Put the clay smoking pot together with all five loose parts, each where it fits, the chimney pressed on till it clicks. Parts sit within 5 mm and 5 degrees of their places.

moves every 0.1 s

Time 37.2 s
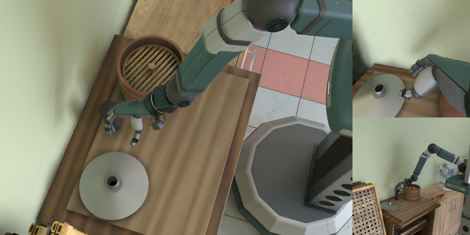C568 R461798355474583451412500548054t515512625i521581625m504581626e541677375

R486518456499494501500
R486518457499494501500
R488517465499495501500
R491514474499497500500
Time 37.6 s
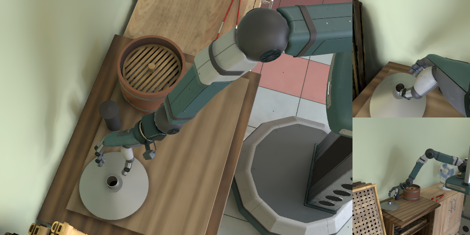C568 R455806337477582448408500540054t515512625i521581625m504581626e538689366

R495510484499498500500
R498506492
R499503497
hold
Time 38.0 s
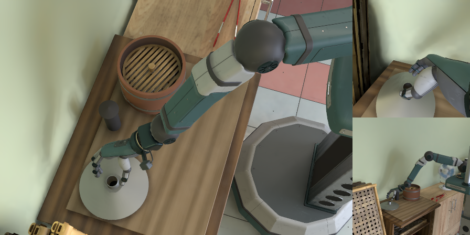C568 R453809332479582447407500538054t515512625i521581625m504581626e538693364

hold
R501512501t500504500i500498500m501497500
R500524501t500507500i500495500m501494500
R500528501
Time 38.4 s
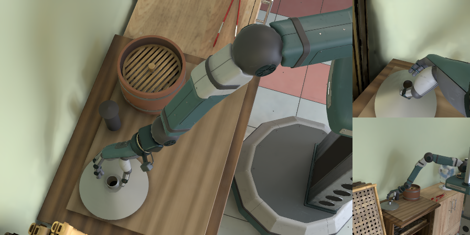C568 R453814332479582447407500538049t515515625i521579625m504579626e537698364

R500523501t500505500i500495500m500494500
R501513501t500504500i500495500m500494500
Rt500504500i500495500m500494500
Rt500504500i500495500m500494500
